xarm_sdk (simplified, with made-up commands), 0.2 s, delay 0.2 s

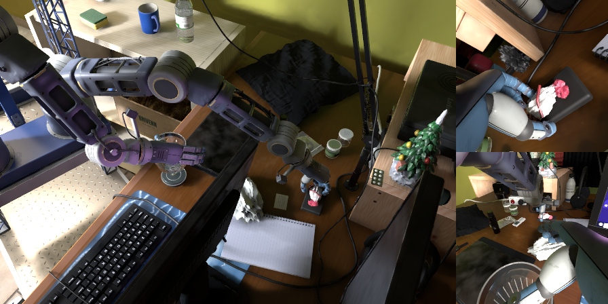R 554 295 180, -42 68 -60, 86 50 -3, 81, tips 12 -25 95, 18 104 95, 3 104 96, -10 105 93. L 826 564 23, 6 4 -100, -79 -61 -7, 28, tips 12 -11 104, 13 -67 105, 5 -37 62, -8 -34 55. Camera 1141 -47 949, -49 42 -77, 64 77 2
right.set_servo_cartesian([554.3, 295.3, 179.6, -176.9, -53.1, 117.6])
right.set_gripper_position(850)
right.move_thumb(12.3, -24.9, 94.6)
right.move_index(18.2, 103.5, 95.3)
right.move_middle(3.4, 104.1, 96.3)
right.move_ring(-10.5, 104.6, 93.3)
left.set_servo_cartesian([825.9, 564.4, 23.4, -175.9, -0.2, -52.5])
left.set_gripper_position(295)
left.move_thumb(12.5, -11.3, 104.5)
left.move_index(12.6, -67.2, 105.3)
left.move_middle(5.0, -36.7, 62.2)
left.move_ring(-8.3, -34.0, 55.1)

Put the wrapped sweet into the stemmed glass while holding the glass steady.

right.set_servo_cartesian([525.5, 277.4, 163.7, -176.9, -53.0, 117.8])
right.move_thumb(12.7, -25.6, 94.6)
right.move_index(18.2, 103.7, 95.2)
right.move_middle(3.5, 104.3, 96.4)
right.move_ring(-10.4, 104.8, 93.2)
left.set_servo_cartesian([825.7, 564.3, 23.0, -176.0, -0.2, -52.5])
left.set_gripper_position(258)
left.move_index(12.6, -60.2, 105.3)
left.move_middle(5.0, -36.7, 62.3)
